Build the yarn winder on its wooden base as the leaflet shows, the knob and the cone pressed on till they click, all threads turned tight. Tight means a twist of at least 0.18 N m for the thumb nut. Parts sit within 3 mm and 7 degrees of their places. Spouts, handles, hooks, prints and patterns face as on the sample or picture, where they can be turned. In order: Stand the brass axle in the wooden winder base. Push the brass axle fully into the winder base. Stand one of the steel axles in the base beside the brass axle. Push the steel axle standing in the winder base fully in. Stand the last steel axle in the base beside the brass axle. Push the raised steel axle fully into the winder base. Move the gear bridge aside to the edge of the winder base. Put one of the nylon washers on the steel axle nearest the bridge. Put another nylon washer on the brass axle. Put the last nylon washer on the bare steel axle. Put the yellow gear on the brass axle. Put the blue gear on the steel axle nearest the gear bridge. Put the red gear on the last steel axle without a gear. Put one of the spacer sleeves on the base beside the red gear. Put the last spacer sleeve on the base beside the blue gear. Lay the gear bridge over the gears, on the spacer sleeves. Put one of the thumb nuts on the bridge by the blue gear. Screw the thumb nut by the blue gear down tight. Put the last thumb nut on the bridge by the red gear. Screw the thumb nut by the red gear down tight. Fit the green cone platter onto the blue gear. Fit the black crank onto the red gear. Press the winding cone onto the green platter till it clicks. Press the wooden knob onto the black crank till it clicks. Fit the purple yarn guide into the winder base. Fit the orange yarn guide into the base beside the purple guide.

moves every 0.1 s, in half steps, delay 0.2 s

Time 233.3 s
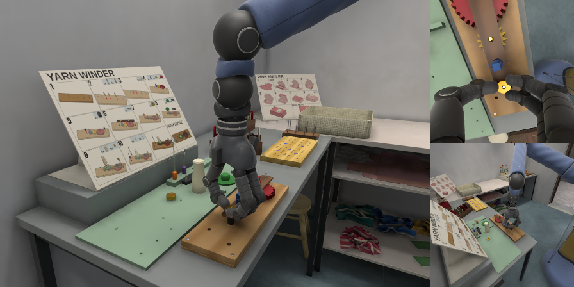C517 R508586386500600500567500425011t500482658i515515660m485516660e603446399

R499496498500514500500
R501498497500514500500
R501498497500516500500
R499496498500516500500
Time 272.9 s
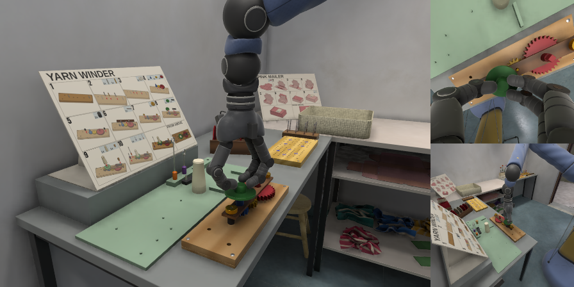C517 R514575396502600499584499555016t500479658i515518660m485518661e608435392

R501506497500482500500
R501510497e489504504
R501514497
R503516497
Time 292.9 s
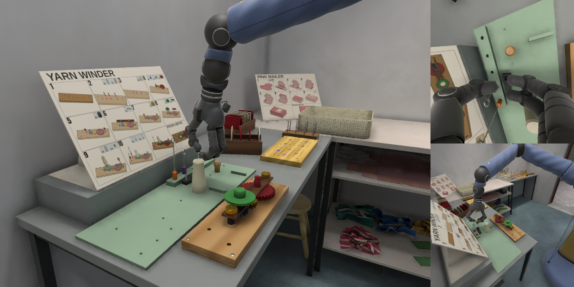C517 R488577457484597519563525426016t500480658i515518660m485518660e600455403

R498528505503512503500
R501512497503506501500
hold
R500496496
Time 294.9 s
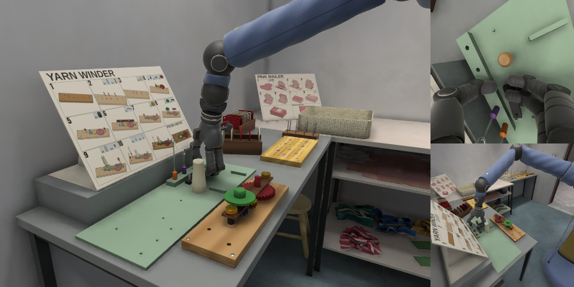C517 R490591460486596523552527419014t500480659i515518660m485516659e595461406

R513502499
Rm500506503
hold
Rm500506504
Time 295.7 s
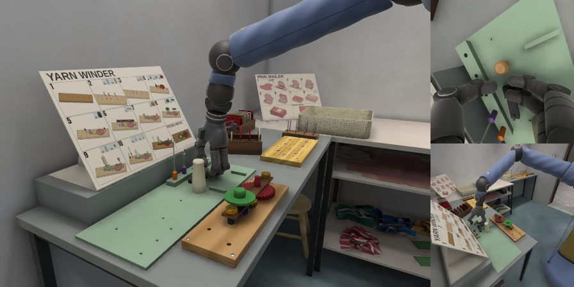C517 R493591461486596524550527418015t500480659i515518660m485517660e600463406

R510502494500522500500
R510504492502522499500
R510504492501520497500
Rm500507504
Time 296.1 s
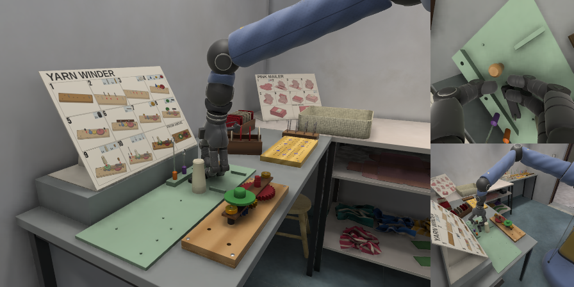C517 R495591460490596525536527411015t500480659i515518660m485517660e599463406

hold
Rm500508504
hold
R503498497
R502490493500498500500
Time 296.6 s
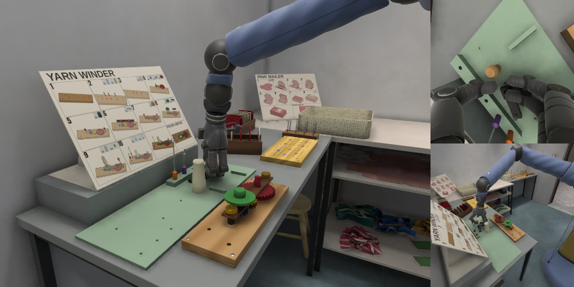C517 R496591460492596526531527409015t500480659i515518660m485517660e598462406

R498482490497492499500t500495500i500505500m500513504
R493482488495482498500m500512502
R491484488492474497500m500504499
R491490488490470495500i500502500m500496497
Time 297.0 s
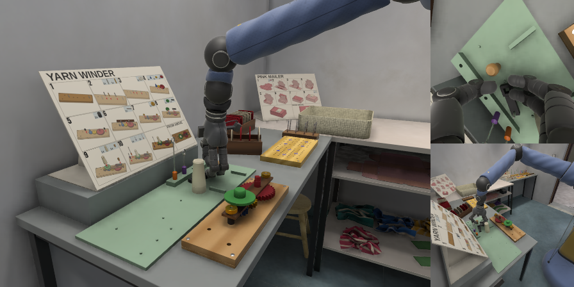C517 R495589459491597524534525410024t500478659i515520660m485527663e598462406

R492492490489470494500m500494497
R492494490489470494500m500495498
R491494488489472494500
R490494487491472493500
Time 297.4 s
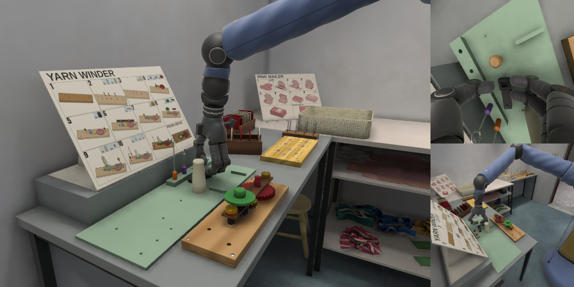C517 R493588457491599515554517418027t500475658i515523660m485525661e595459405

R491492488492476495500
R495494493
hold
hold
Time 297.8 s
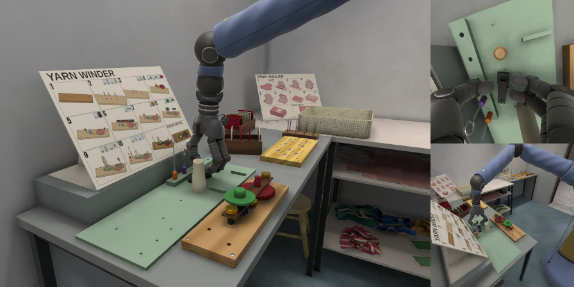C517 R491588454494600507569509428026t500475659i515523660m485524660e588455404

R500508496502500499500
R500522494
R500524496
R501518497
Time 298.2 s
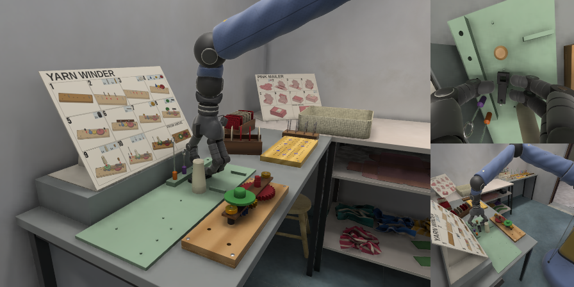C517 R491589454494600507569509428026t500475659i515523660m485524660e587455404

R499508498
R501500497
hold
Rt500503500i500496500m500496500
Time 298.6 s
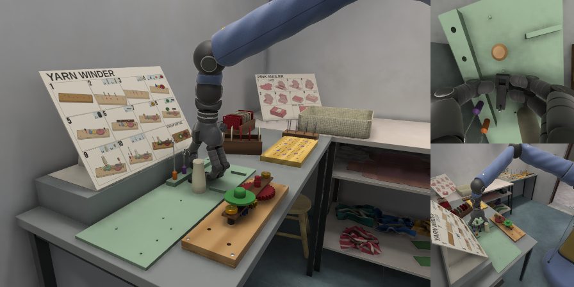C517 R491593454494600507569509428026t500475659i515523660m485524660e586456405

Rt500504500i500495500m500495500
Rt500504500i500495500m500495500
Rt500504500i500495500m500495500
Rt500498500i500500499m500495500
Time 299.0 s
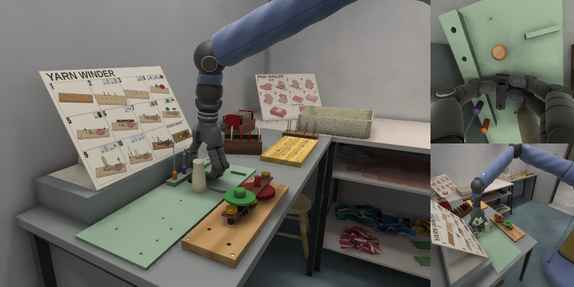C517 R491593454494600507569509428020t500478659i515520660m485520660e586456405

Ri500500499m500495500
Rt500501499i500498499m500500499
Rt500505498i500496499m500499499
Rt500508497i500494498m500497498
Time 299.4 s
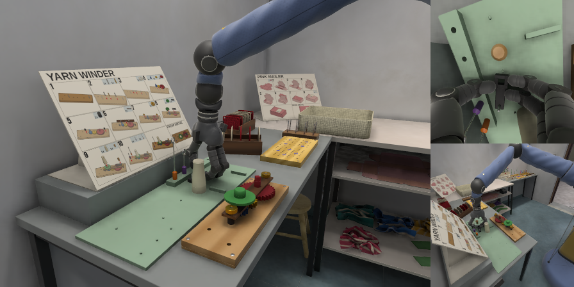C517 R491593454494600507569509428018t500476659i515519660m485515660e586456405

Rt500508496i500494497m500495497
Rt500508496i500493498
Rm500494498
hold
Rt500509496i500493497m500495498
hold
R501496497
R501486497
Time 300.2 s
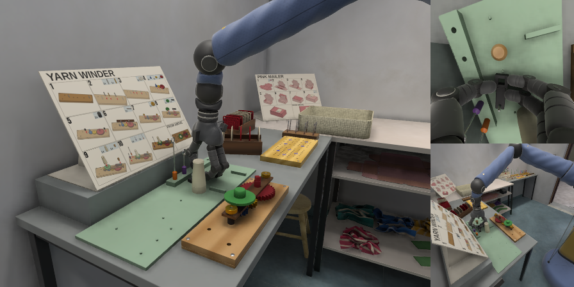C517 R491593454494600507569509428017t500478659i515518660m485515660e586456405

R501474497
R506462493500510500500
R510454487500524500500e517502500
R516454481500534500500
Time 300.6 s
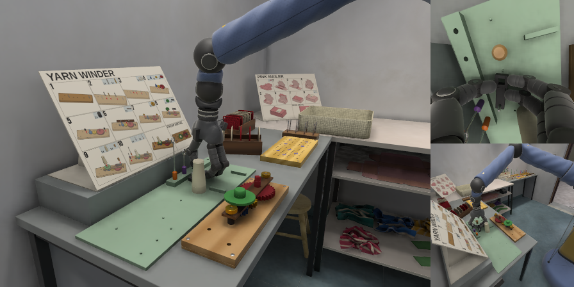C517 R491591454494600507569509428016t500478660i515518660m485515660e586455405

R521460477500538500500
R523466476500538500500
R525472475499538498500
R525478475499538498500
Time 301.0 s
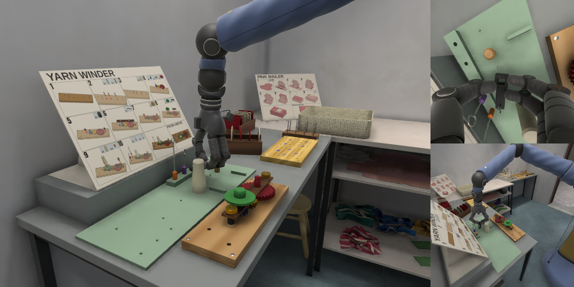C517 R494583451495600508552510415016t500478660i515518660m485515660e593455404

R523480476499540498500
R523482476499540498500
R523482476500538500500
R523484476500538500500
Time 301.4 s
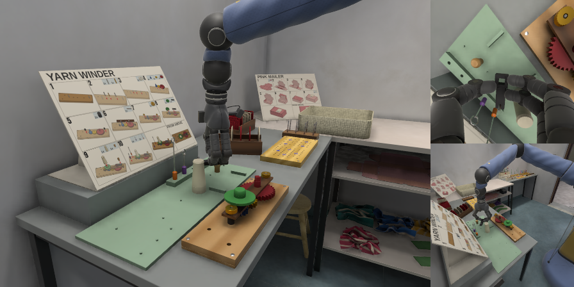C517 R499578446498600509525510404016t500478660i515518660m485515660e599456404

R523486476499540498500e503482492
R523486476499540498500e499476492
R523484476499538498500e500472489
R523488476500538500500e502474489
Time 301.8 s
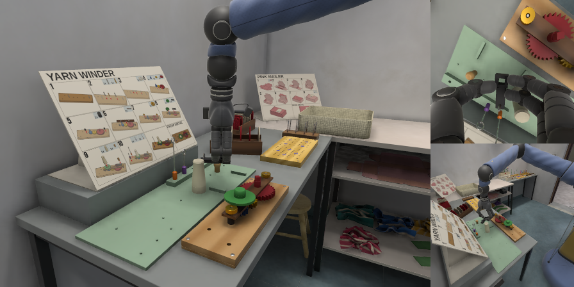C517 R504575442500600510496510401016t500478660i515518660m485515660e603456403

R524488478500538500500e505484492
R522486479500538500500e509490495
R522486479498538501500e503478490
R523486476500538500500e503478490
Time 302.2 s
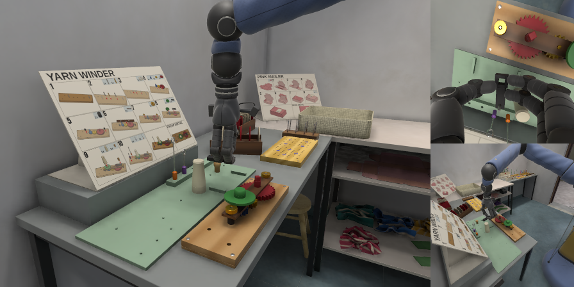C517 R509573437503599510468510406016t500478660i515518660m485515660e605450400

R522484474500540500500t500509495m500496499e508488493
R525486475499540498500e505480490
R525486477499538498500e504476488
R527486475499538498500e512492493
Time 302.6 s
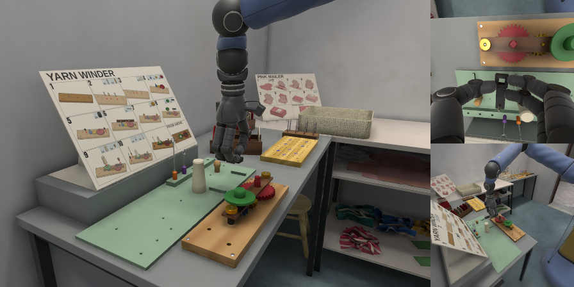C517 R513571433505599508442510419016t500478660i515518660m485515660e608446398

R528488472500538500500e513488490
R530492471500538500500e509476486
R531494471500538500500e513486489
R531508469497540499500
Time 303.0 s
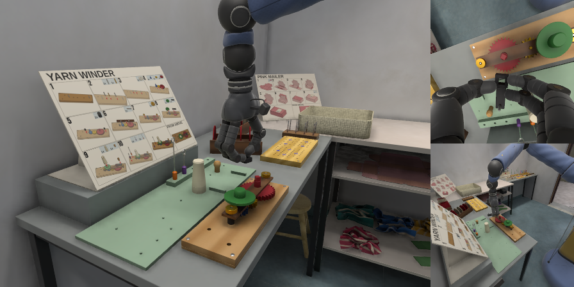C517 R519569428508599506422510439016t500478660i515518660m485516660e610441395

R530520471498538501500
R520528479500526500500
R510526487499514498500
R504516494499506498500
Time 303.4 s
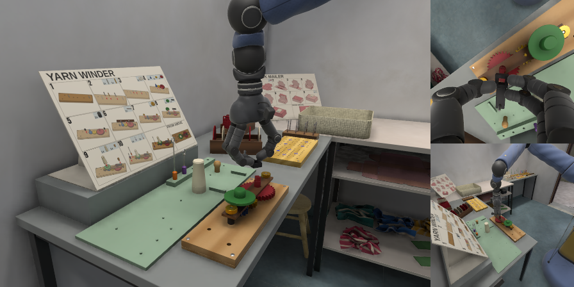C517 R525571422509600504408510463016t500478660i515518660m485516660e615442394

hold
hold
hold
hold
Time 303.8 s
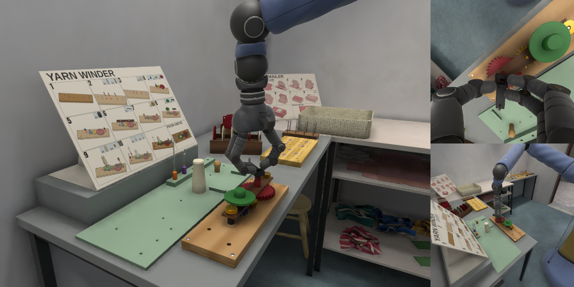C517 R526575421510599503405510469016t500478660i515518660m485516660e616444395

hold
R499498498499502503500
R501498497497502503500
R501500497497500503500
R501500497
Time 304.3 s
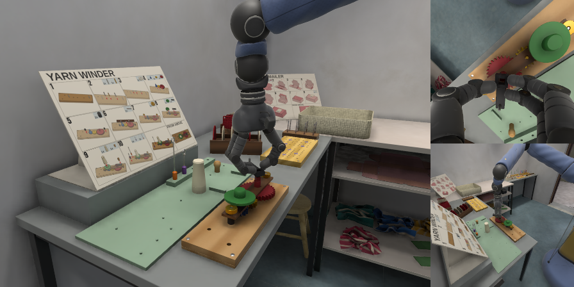C517 R526575421509600503405510470016t500478660i515518660m485516660e616445395

R501502497
R501502497
R499502498
R499502498
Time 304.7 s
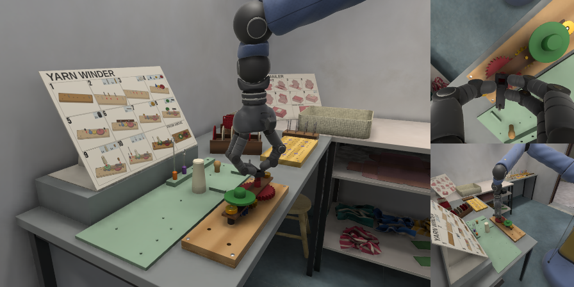C517 R527576421508600501405508470016t500478660i515518660m485516660e618446395

R501504497
hold
hold
R500500496t500509494
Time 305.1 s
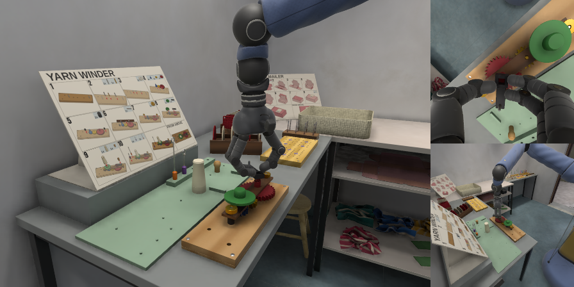C517 R526577421508600501405508470016t500478660i515518660m485516660e617447396

hold
hold
Rt500511494i500491496
R501502497t500513492i500489495m500493497
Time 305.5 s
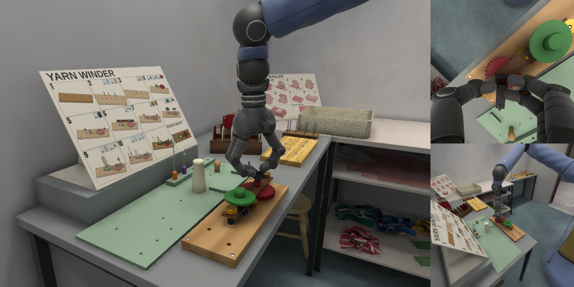C517 R526577421508600501405508470017t500478659i515518660m485516660e617447396

R501508497
R501510497
R500512496
R500512496
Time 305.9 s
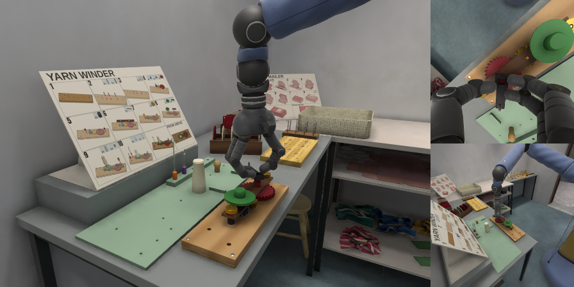C517 R526578421508600501405508470017t500478659i515519660m485516660e617447396

R501514497
Ri500489494
hold
hold
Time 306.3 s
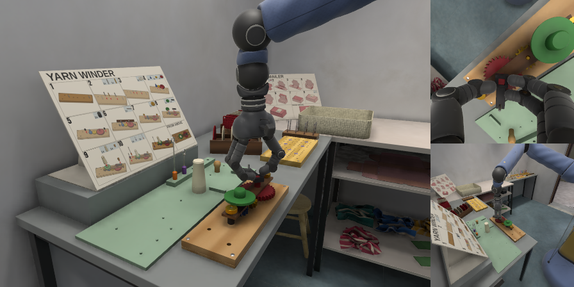C517 R526580421508600501405508470017t500478659i515518660m485516660e617448397

R501502497
R501496497500504500500
R501496497500516500500
R501496497500528500500
R502496499500536500500
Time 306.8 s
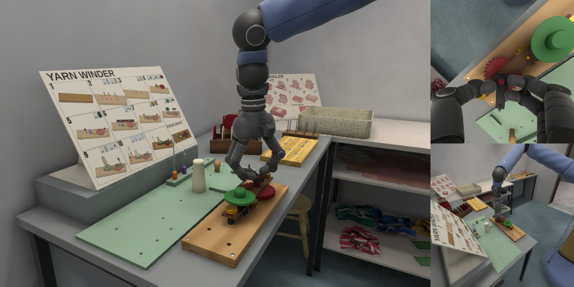C517 R526580421508600501404508472017t500478659i515518660m485516660e617449397

R502496499500536500500
R501498497500536500500e502512506
R503498497500536500500e495492498
R503498497500536500500e489478494
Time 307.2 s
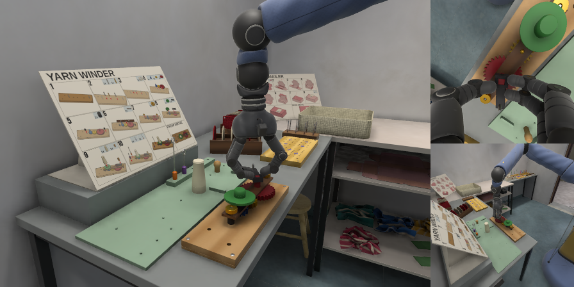C517 R527579422508600499400508497017t500478659i515518660m485516660e618451397

R504496499500536500500
R504498499500538500500
R504498499500538500500
R503498497500536500500e507518506
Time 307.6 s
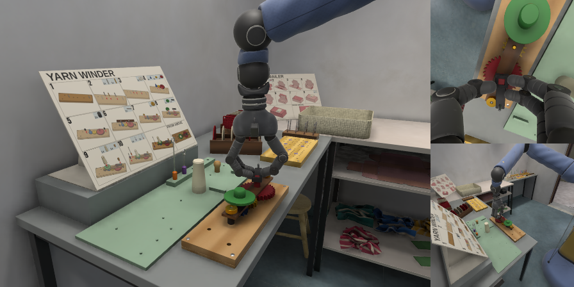C517 R527579422507600497403508524017t500478659i515518660m485516660e617448396

R503498497500534500500
R501498497500520500500
R501498497500508500500
hold
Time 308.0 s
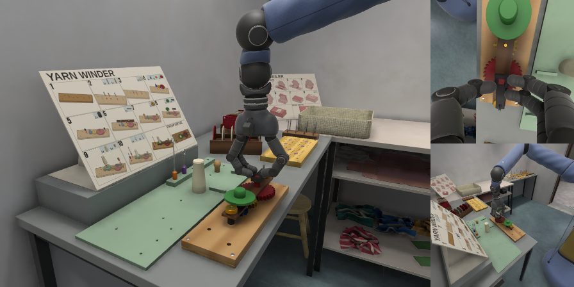C517 R528579422506600495412508547017t500478659i515518660m485516660e619451397

hold
Rt500510494i500492496m500495498
Rt500504498i500497499m500498499
Rt500499500i500501500m500501500
Rt500498500i500502500m500502500
Rt500496500i500504500m500504500
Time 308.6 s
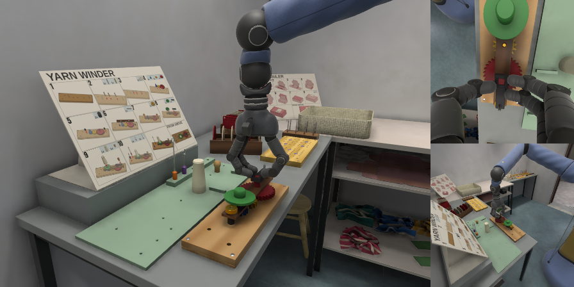C517 R528579422506600495413508549017t500477659i515518660m485515660e620452397

Rt500495500i500505500m500505500
Rt500497500i500503500m500506500
Rt500500499i500502500m500505500
hold
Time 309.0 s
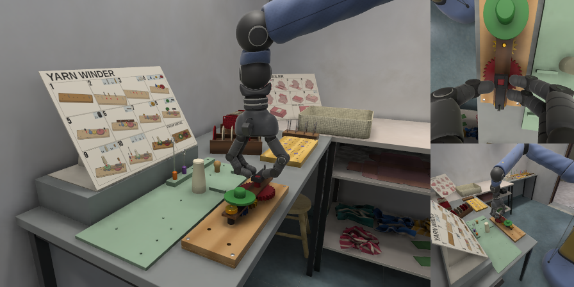C517 R528580422506600495413508549025t500473659i515522660m485520660e620452397

Rt500502500
R501494497
R501478497
R501462497
R501450497e499472487
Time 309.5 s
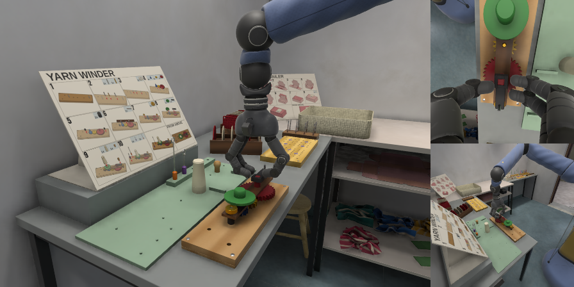C517 R528580422506600495413508548026t500474659i515523660m485524660e620452397

R501450497e493456481
R501466497e490466487
hold
hold
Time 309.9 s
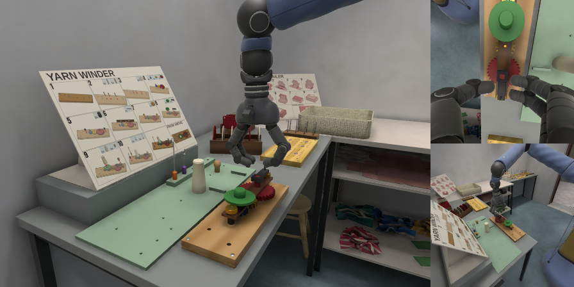C517 R528571422506600495413508548026t500475659i515523660m485524660e620445394

hold
R501496497
hold
hold
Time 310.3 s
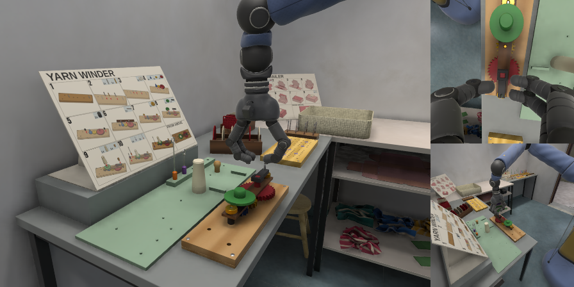C517 R528570422506600495413508548026t500475659i515523660m485524660e619443393

R501496497
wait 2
Rt500498503i500503503m500502503
Rt500484513i500517513m500516513
Rt500461520i500541520m500541520
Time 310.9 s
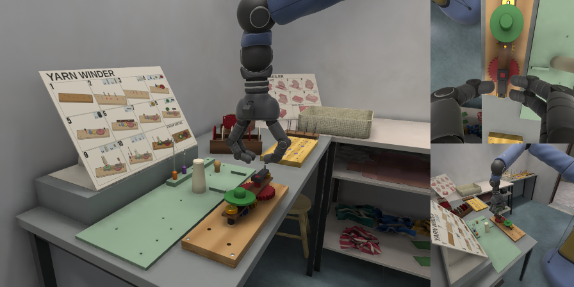C517 R528569422506600495413508548026t500475659i515523660m485524660e620443393

Rt500446515i500551515m500551515
Rt500456505i500543505m500544505
Rt500474498i500524499
Rt500486497i500515498m500514497
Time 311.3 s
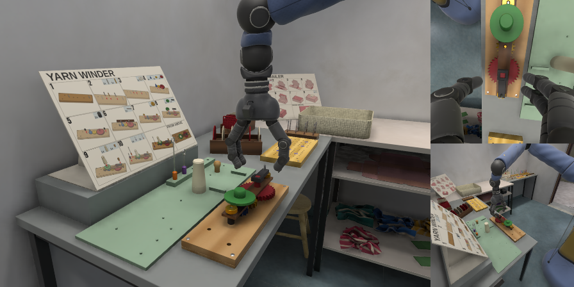C517 R528569422506600495413508548101t500438679i515562680m485562681e620442393

hold
Ri500504499
R497494499t500506500i500494500m500495500
R491492499t500512500i500488500m500488500
